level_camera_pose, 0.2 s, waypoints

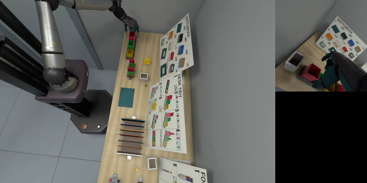R -33 748 791, 1 100 -1, 100 -1 -9, 52, tips 15 2 125, 15 95 126, 7 44 74, -10 40 66, -21 39 59. Base. Camera 881, 1 93 36, 100 -1 0
R492687448501600499600499491052t500500500i500500500m500500500r500500500l500500500 B500500500

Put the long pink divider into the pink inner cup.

R492684441501600499600499506041t500508499i500490499r500500499
